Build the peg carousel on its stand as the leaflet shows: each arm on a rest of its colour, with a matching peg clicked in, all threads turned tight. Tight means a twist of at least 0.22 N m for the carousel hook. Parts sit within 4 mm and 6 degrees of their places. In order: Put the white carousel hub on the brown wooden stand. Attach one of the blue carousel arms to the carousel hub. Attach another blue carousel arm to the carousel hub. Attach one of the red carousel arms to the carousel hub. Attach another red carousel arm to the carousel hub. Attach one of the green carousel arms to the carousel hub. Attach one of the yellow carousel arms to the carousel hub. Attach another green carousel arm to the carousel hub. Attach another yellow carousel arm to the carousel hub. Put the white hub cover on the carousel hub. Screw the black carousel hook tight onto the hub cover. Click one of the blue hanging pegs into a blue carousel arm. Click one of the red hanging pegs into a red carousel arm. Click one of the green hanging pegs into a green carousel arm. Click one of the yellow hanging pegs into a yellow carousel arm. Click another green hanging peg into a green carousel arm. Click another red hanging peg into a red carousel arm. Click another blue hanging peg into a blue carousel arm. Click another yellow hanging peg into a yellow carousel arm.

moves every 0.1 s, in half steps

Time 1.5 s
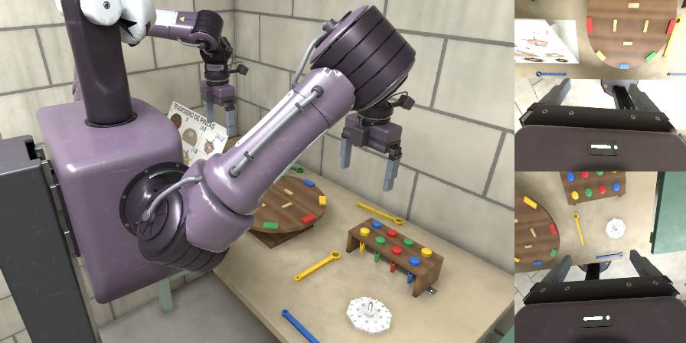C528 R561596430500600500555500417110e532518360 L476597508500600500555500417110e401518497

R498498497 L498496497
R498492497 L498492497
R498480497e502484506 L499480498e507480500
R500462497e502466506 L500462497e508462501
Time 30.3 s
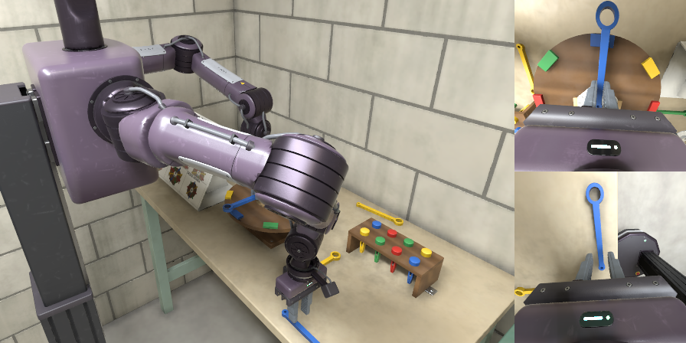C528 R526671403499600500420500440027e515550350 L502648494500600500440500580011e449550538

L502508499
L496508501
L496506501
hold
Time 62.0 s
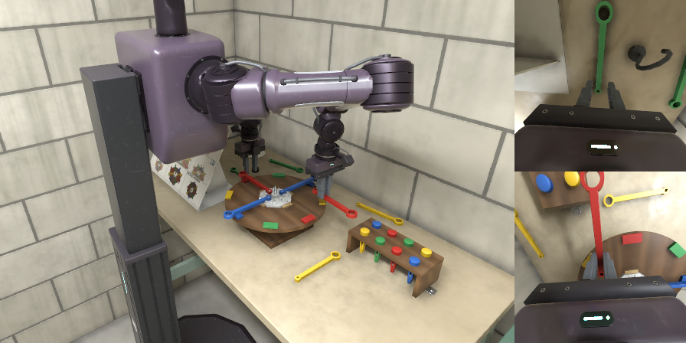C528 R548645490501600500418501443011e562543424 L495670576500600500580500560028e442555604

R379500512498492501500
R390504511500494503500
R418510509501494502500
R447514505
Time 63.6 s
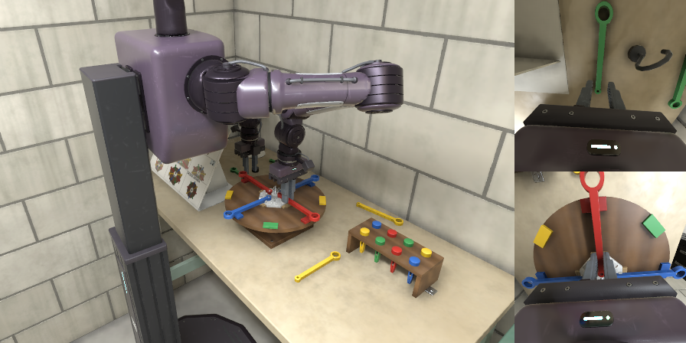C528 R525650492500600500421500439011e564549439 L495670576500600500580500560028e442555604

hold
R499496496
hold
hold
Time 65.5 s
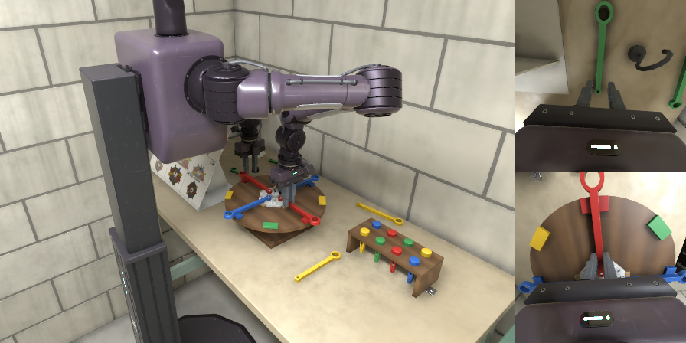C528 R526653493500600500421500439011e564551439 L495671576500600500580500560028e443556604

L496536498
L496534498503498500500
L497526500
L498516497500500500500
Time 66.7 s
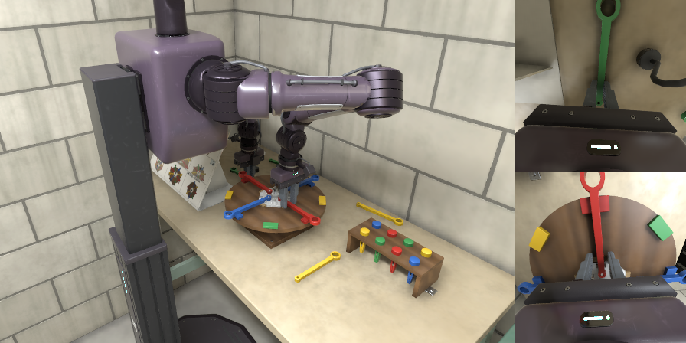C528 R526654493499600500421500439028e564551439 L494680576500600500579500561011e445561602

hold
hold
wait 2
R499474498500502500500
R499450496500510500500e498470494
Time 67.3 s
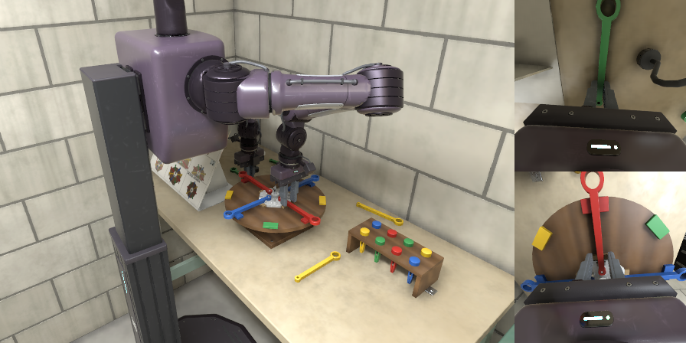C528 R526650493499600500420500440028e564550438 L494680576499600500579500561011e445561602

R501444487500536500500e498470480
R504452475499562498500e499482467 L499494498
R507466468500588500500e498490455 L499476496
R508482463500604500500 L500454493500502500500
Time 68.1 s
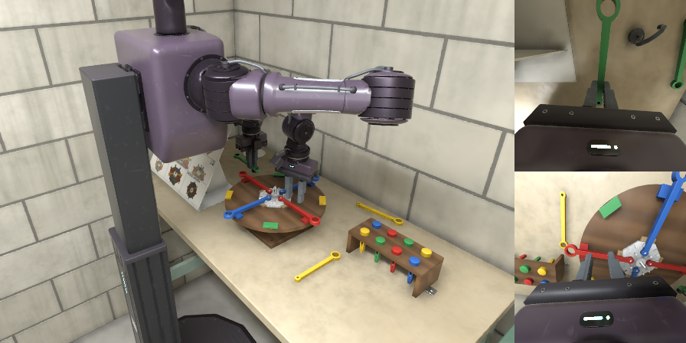C528 R529642479500600500427500568028e561548419 L498659568500600500586500552011e444552603

R508508460500614500500e487506458 L535428417501534502500
R510510461500612500500 L539442409501536502500e580472471
R510510461500612500500 L542452402500538500500e589474460
R508512463500614500500 L541460398500540500500
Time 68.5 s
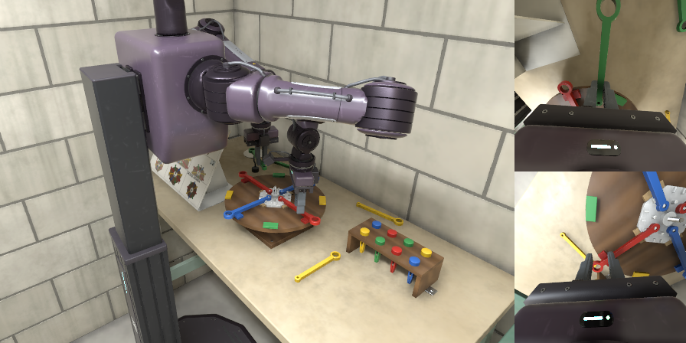C528 R532644471500600501504499600028e558550408 L507647547500600500597500525011e460545597

R507512461500614500500 L541470398500540500500
R508512463500612500500 L542474400500540500500
R506514464498612501500 L538486405500538500500
R508514463497614500500 L532500417499534498500
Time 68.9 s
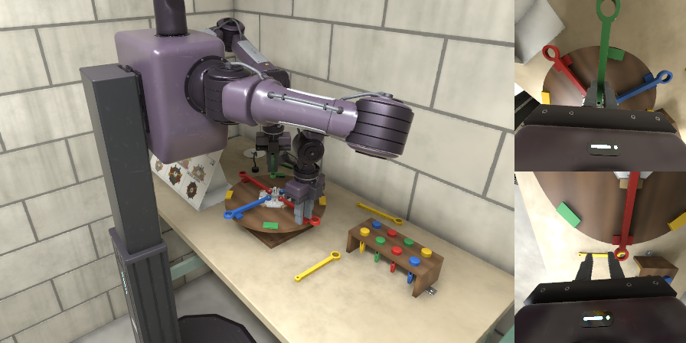C528 R534648463500600500579500562028e552553397 L516644526500600501600500496011e479544584

R508514463499614498500 L521514443497524500500
R508514465500612500500e472498461 L510524473499512498500
R506514467500612500500 L501522492499504498500
R506516467500612500500 L497514500
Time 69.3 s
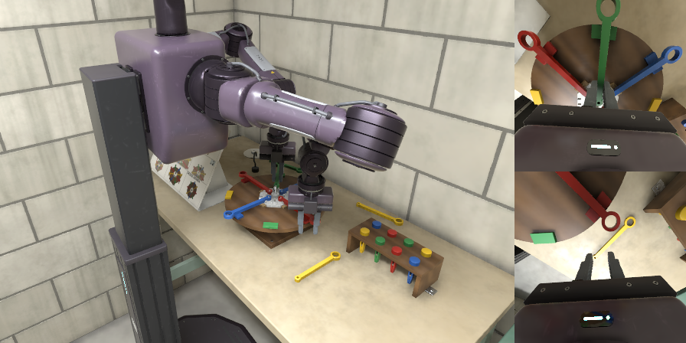C528 R536652455500600500598500480028e546554389 L519649520500600500599500487011e485547577

R506518467500606500500 L496508501500500500500
R507518468500596500500 L497504500
R504518475500574500500
R501516484500550500500
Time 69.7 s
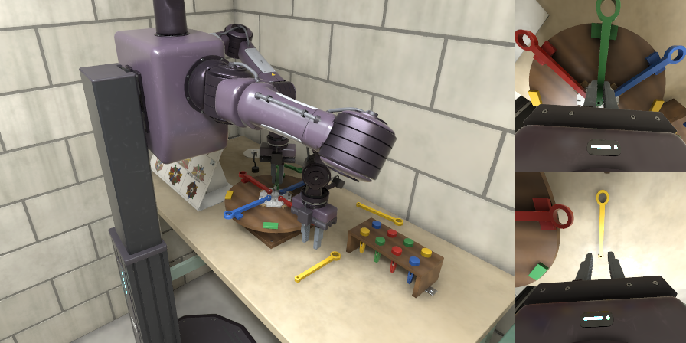C528 R538657448500600500566500425028e540554382 L518650520500600500599500487011e485548577

R500508493500526500500 L497498502
hold
L497498502
hold
hold
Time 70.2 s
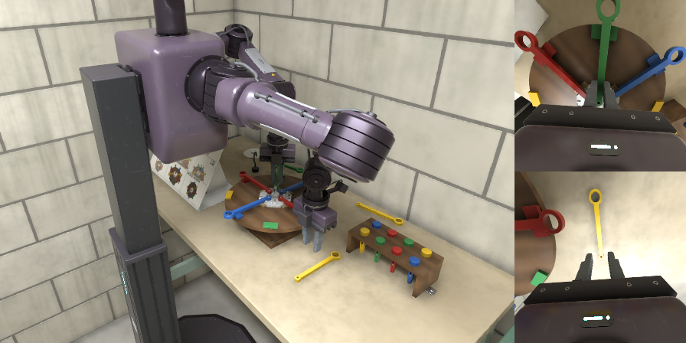C528 R538658448500600500561500421028e539555381 L518650520500600500599500487011e485548577

hold
R497496502
R495496503
L497498502
hold
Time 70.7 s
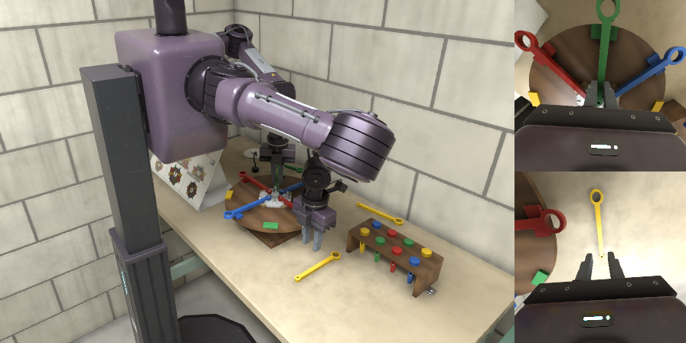C528 R538658448500600500561500421028e539555382 L518650520500600500599500487011e485548577

L496496501
hold
hold
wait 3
L497502502500502500500
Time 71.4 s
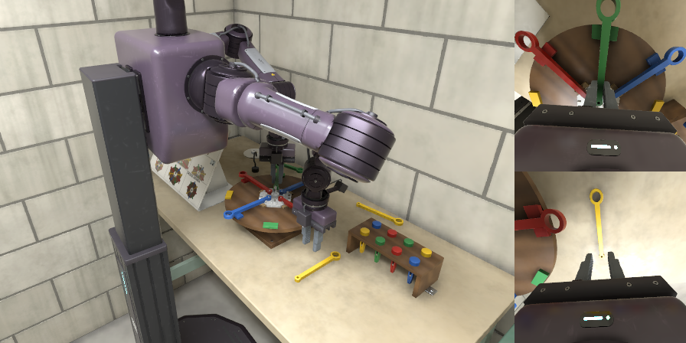C528 R538658448500600500561500421028e539555382 L518650520500600500599500487011e485548577

L498504504
L497506502
L498508501
L497510500
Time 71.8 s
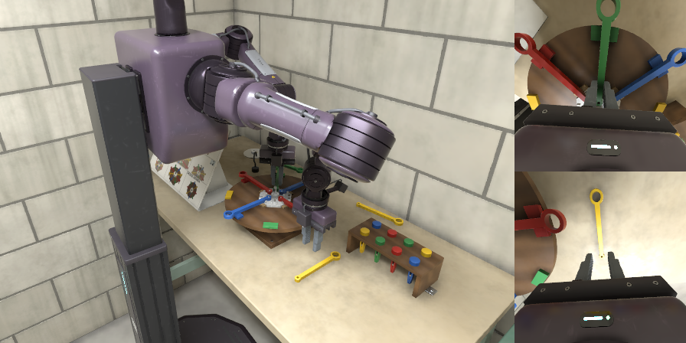C528 R538658448500600500561500421028e539555382 L518652521500600500599500487011e485549577

L497512500
hold
hold
R498522501 L496502501500500500517
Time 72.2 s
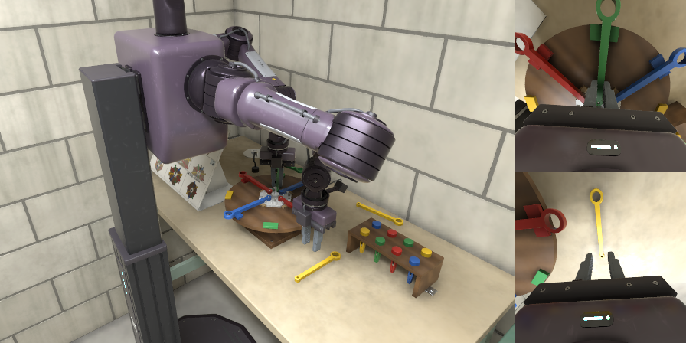C528 R538658448500600500561501421028e539555382 L518653521500600500599500486011e485550577

R501548502499500498500
R500554500
R497544500
R497526500
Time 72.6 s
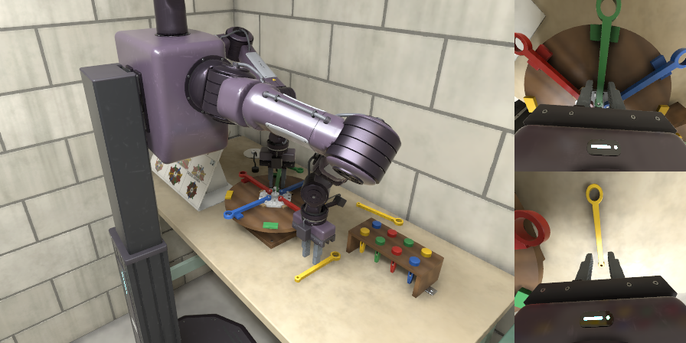C528 R538669448500600500561500421028e543558386 L518654521500600500599500487028e485550577

R496508501e510498510
hold
L498492501
L500472503500498500500
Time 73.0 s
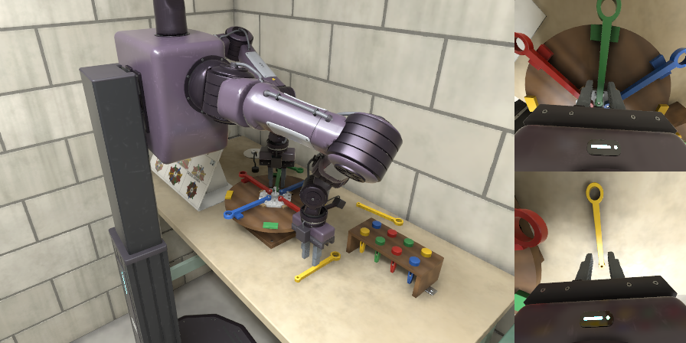C528 R538670448500600500561500421028e544557387 L518653521500600500599500487028e485550577

L497452507500490500500
L495442521500464500500
L490446539500434500500
L489462554500410500500e464476535
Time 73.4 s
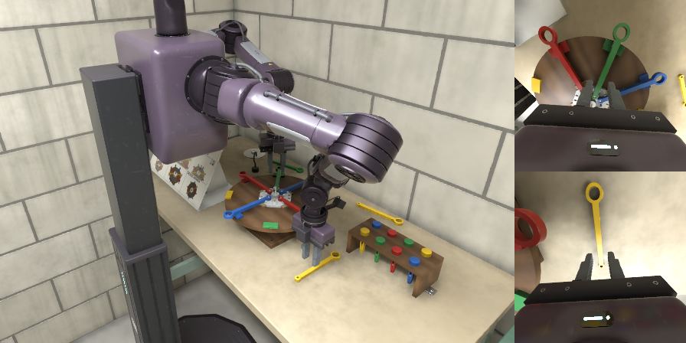C528 R538670448500600500561500421028e544557387 L517642526500600500597500523028e481545582

L490478563500394500500e461480535
L490490566500388500500e461490532
L490498566500388500500e462488529
L490504566500388500500e459498531
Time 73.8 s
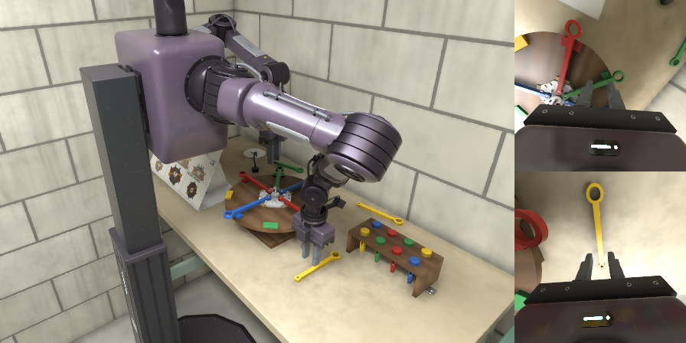C528 R538670448500600500561500421028e544557387 L516641541500600500548500588028e472541590

L489506564500386500500
L489510564502388499500
L490512566502388499500
L488512567500386500500
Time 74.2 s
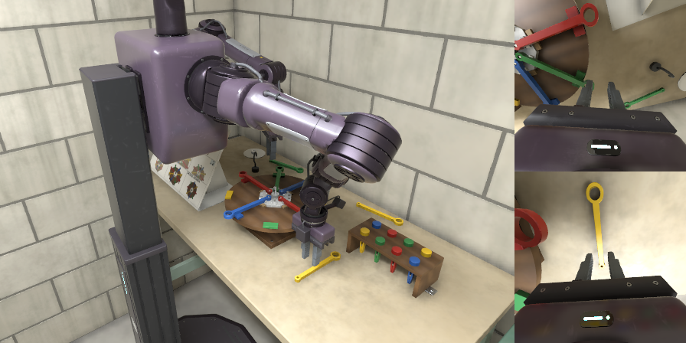C528 R538670448500600500561500421028e544558387 L514644555500600500464500593028e461546597

L490512566500388500500
L492514565500388500500e464518515
L489514564500388500500e467516516
L489516564500388500500e469522512
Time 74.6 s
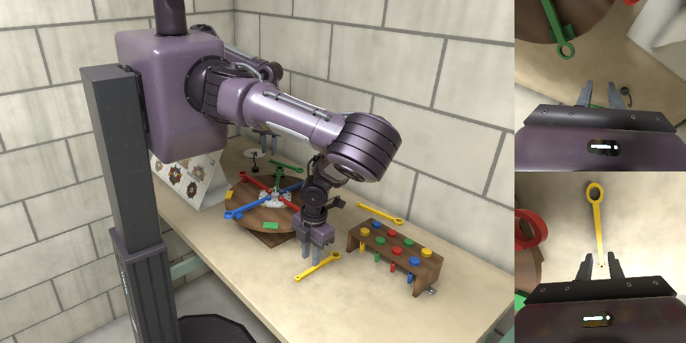C528 R538670448500600500561500421028e544557387 L512647570500600500406500534028e452551601

L489516564500388500500e472520510
L489518561500394500500
L491518557502404499500
L493518542500426500500
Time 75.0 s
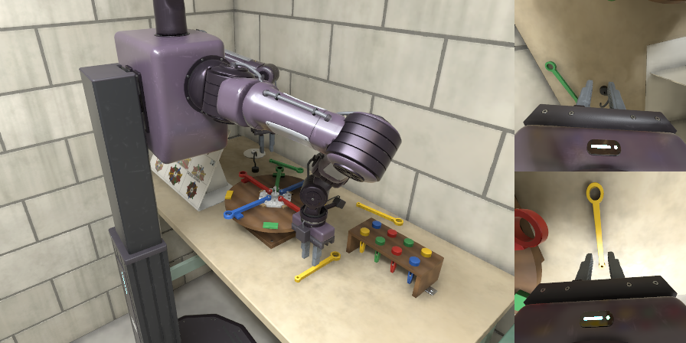C528 R538670448500600500561500421028e544558387 L511652583500600500409500460028e446555603

L495516528500450500500
L496510512500474500500
L497502502
hold
hold
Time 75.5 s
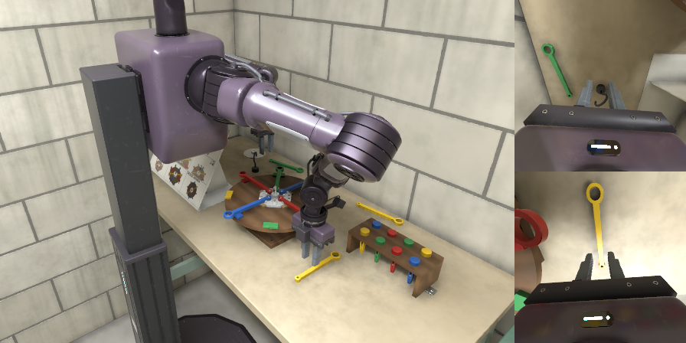C528 R538670448500600500561500421028e544557387 L511654585500600500417500445028e444557603

hold
R500514500
R499530498
R497536500
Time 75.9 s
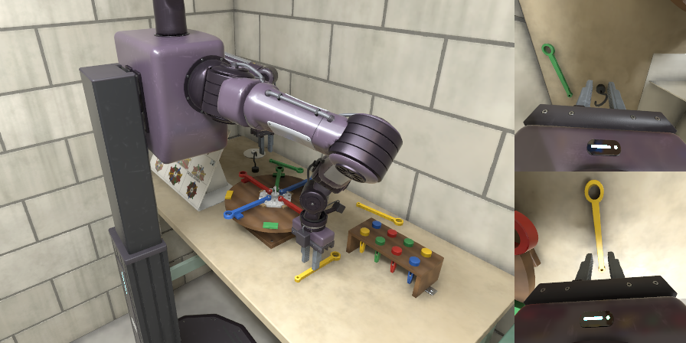C528 R538675448500600500561500421028e545559388 L511654585500600500417500445028e444557603

R497534500
R499526498
R499516498
hold
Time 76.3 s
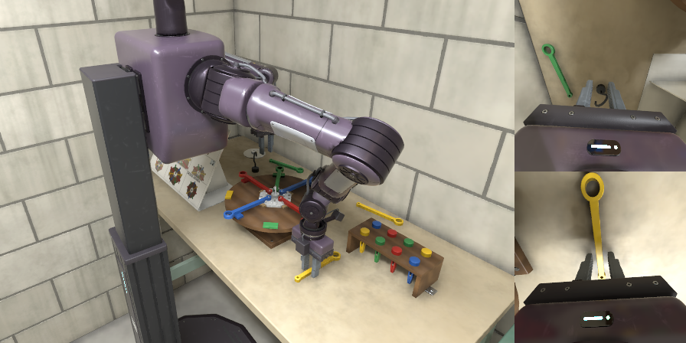C528 R538680448500600500561500421028e547561391 L511654585500600500416500445028e444557603

hold
hold
R498498501500500500472
hold
hold
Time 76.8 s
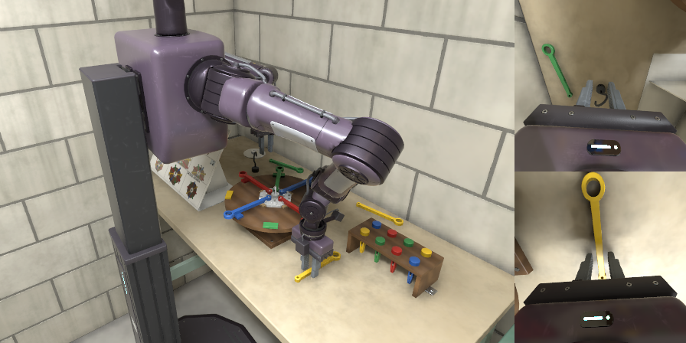C528 R538680448500600500561500421028e547561391 L511654585500600500416500445028e444557603

R499498498
hold
hold
hold
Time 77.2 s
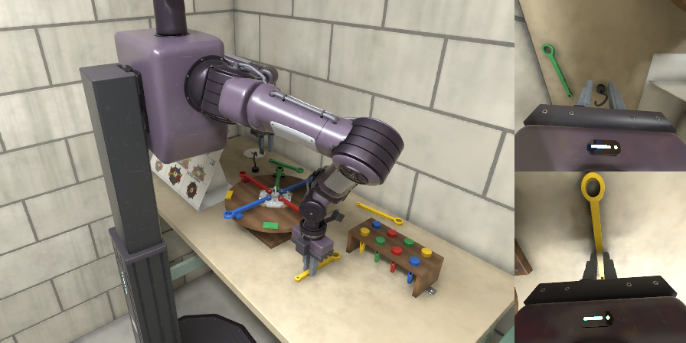C528 R538680448500600500561500421011e547561391 L511654585500600500416500445028e444557603

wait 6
R499498498
hold
hold
hold
R500476500
R498450501
R496422505500496500500
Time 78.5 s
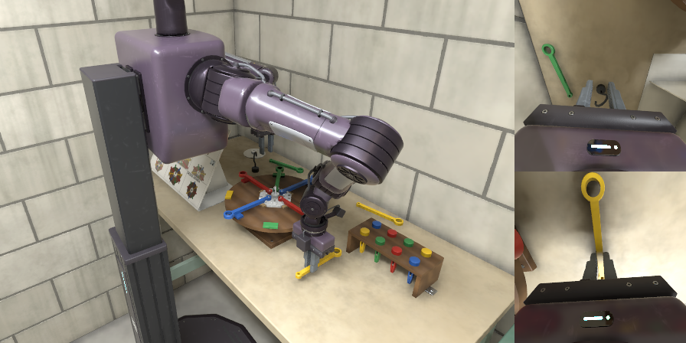C528 R539675448500600500561500421011e545560389 L511654585500600500416500445028e444557603

R495404511500490500500
R495392521498482501500
R493388532498472501500
R492392547498458501500e532476531
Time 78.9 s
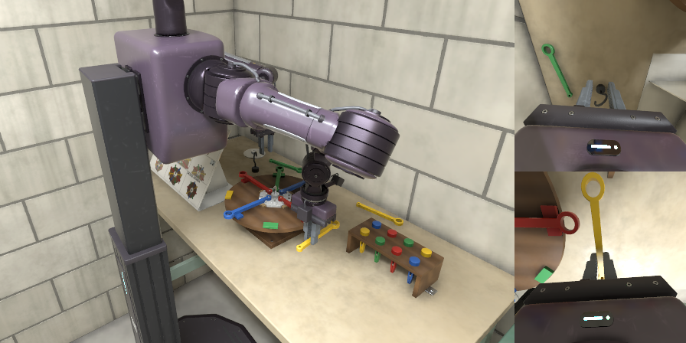C528 R538653453500600500571500430011e543555385 L510654585500600500417500445028e444557603

R489400561500446500500e548472554
R486412578500434500500e561468584
R482424589498422501500e568444614
R473436597498412501500e560408634
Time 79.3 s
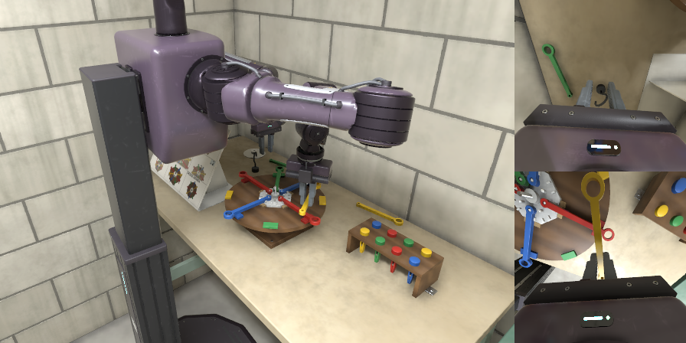C528 R535634469500600500596500472011e555546401 L511654585500600500416500445028e444557603

R464446599500404500500e537398640
R449462594500400500500e522428636
R433478586500396500500e511454634
R418498575501396502500e499480638
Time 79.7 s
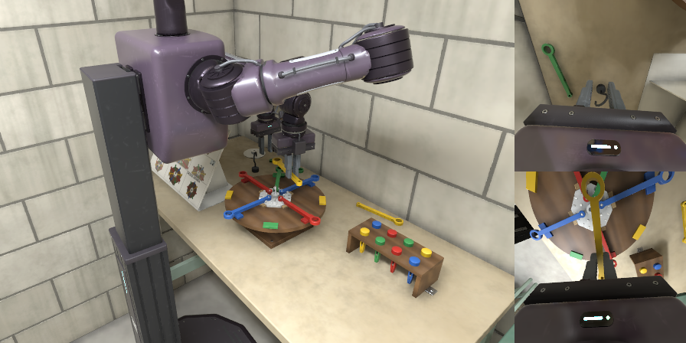C528 R525626490500600499589501545011e560529432 L510654585500600500416500445028e444557603

R409514569503400500500e490494636
R407532558503406500500e479512637
R411546550501412502500e472522627
R426562537501430502500e475548603
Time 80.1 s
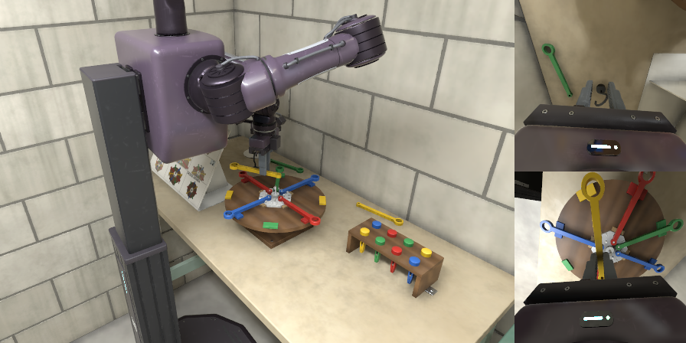C528 R506633503500600499536501593011e556530463 L510654585500600500416500445028e444557603

R448572524503452500500e480562575
R474562511503474500500
R493546500502490499500
R498528497500498500500
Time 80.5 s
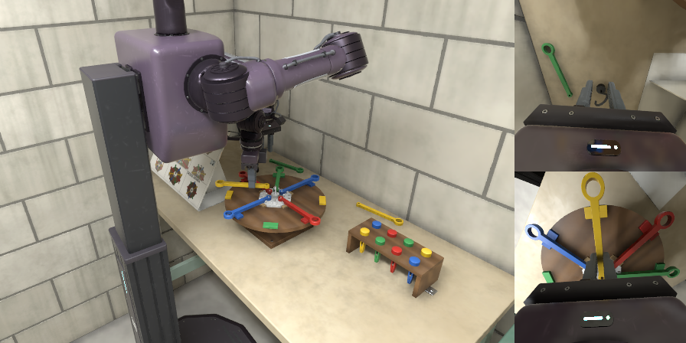C528 R498647507500600500512500599011e553541475 L510654585500600499416500445028e444557603

R499514498
R500508497
R500504497
R499500498
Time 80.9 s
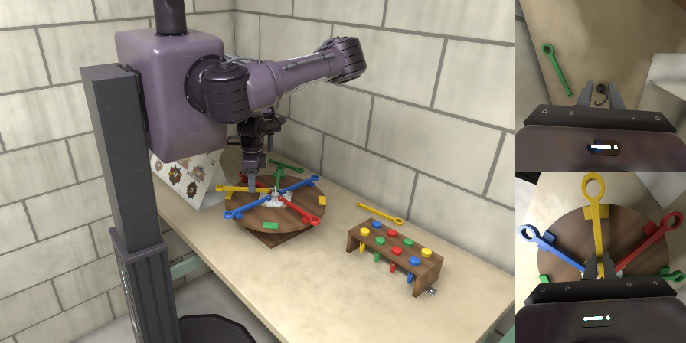C528 R498650507500600499512501599011e552543475 L510654585500600499416500445028e444557603

hold
R499498496
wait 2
R499498498
hold
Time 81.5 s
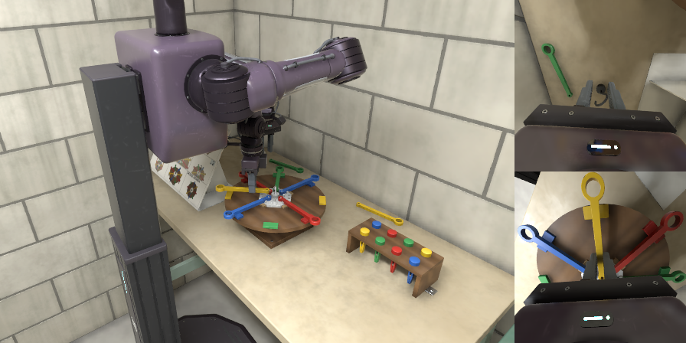C528 R498650507500600499513501599011e553543475 L510654585500600499416500445028e444557603

R498500497
R499504496
R499506496503502500500
R499508496
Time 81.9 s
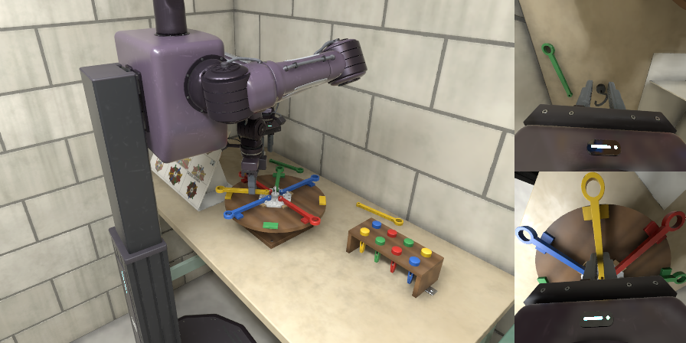C528 R498652507500600500513500599011e553544475 L510654585500600499416500445028e444557603

R499510496500500500500
R500512497
hold
hold
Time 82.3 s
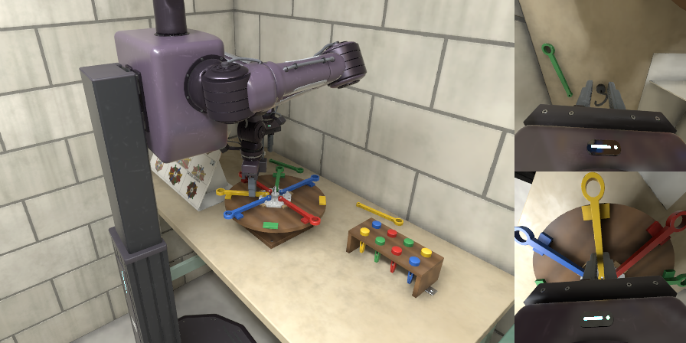C528 R498653507500600500513500599011e553545475 L510654585500600500416500445028e444557603

R499500498500500500517 L510496518502494499500
L524498542503486500500
L539514566500478500500
L547534582500472500500
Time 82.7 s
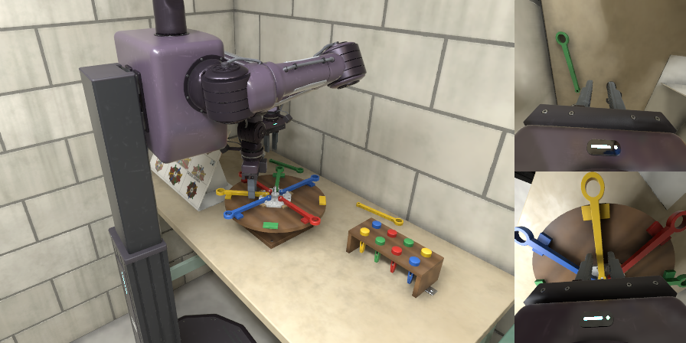C528 R498654507500600500513500599028e553546476 L517657597500600500424500435028e448558602

L549546588500470500500
L546550580502472499500
L531546554502482499500
R499494496 L515536528502490499500
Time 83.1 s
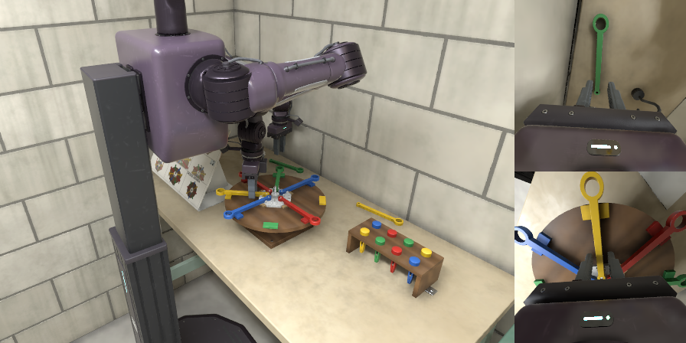C528 R499654507500600500513500599028e553546476 L525668612500600499436499423028e459565596

R499474496 L504520509
R503450493500502500500 L500506500
R528434480500510500500
R554430465500516500494
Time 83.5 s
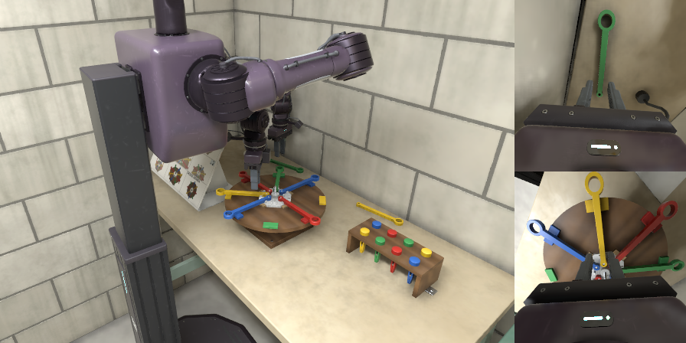C528 R503643505500600500518500598028e555540470 L526670613500600500437500422028e461567595

R580444451500524500500e534452388
R598464441500530500500e530466369
R603482438500532500500e523484359
R604494436500532500500e509500367
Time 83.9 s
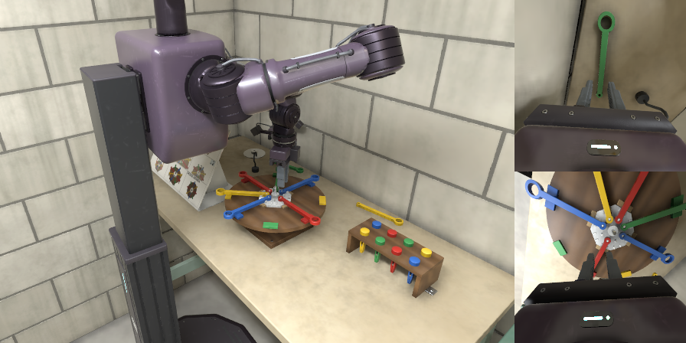C528 R524636492499600501539500592022e561532442 L526670612500600500437500422028e461567595

R604498436499532498500e497506377
R604500436499534498500e488510386 Le514496495
R603502438500534500500e481514396
R606500438500532500500e478526406
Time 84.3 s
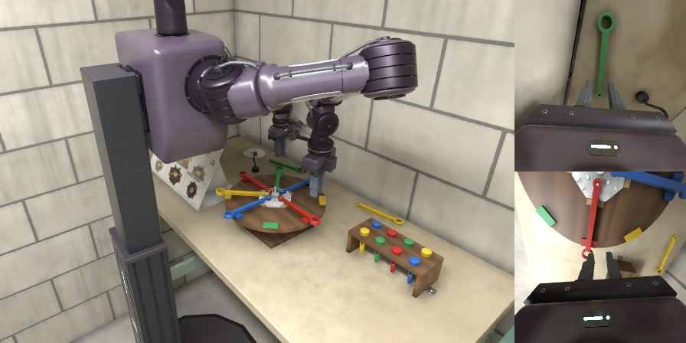C528 R547637479499600501561500579022e559534416 L526670612500600500437500422028e462566595

R604502437499532498500e477536418
R603504438499534498500e479528442
R596506442499532498500e484518463
R586508449499528498500e489510478
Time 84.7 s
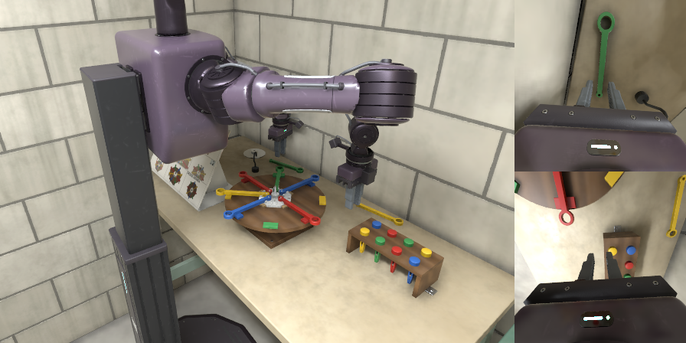C528 R569639466499600500578500562022e553540400 L526670612500600500437500422028e462566595

R564512462499520498500
R542514476499512498500
R518508487499506498500
hold
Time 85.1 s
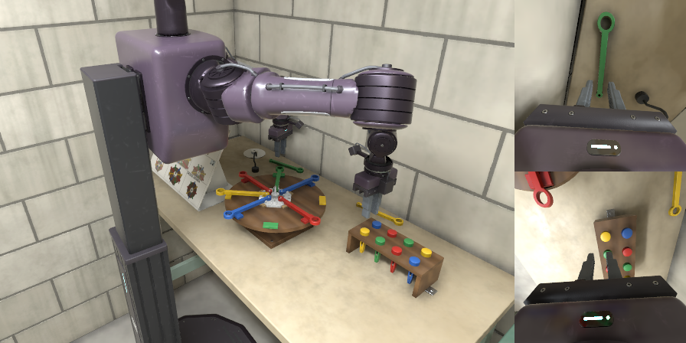C528 R578642461500600500583500555022e552542398 L526670612500600500437500422028e462566595

hold
hold
hold
hold
L496514498
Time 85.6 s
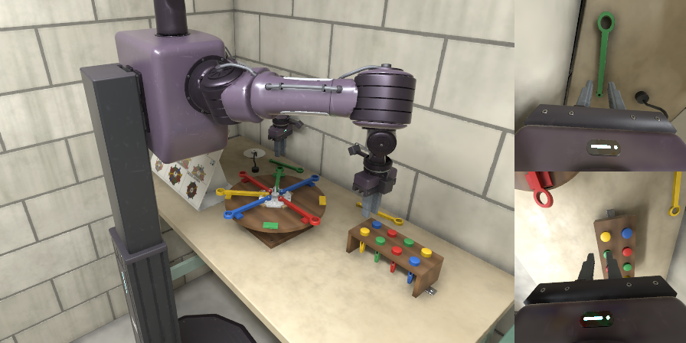C528 R578641461500600500583500555022e552542398 L526670612500600500437500422028e462566595

R497498500 L496530498
L494538499
L494534499500498500500
L496528498
